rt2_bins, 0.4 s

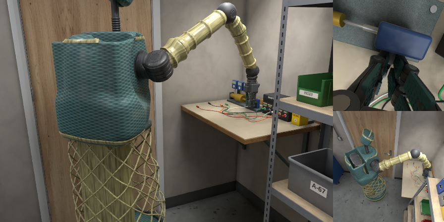R 754 -585 45, -1 0 -100, -69 -73 1, 10. Base. Camera -1251 -855 564, 88 39 -28, 41 -91 -2

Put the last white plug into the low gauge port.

0 133 124 129 127 126 128 255 128 128 128
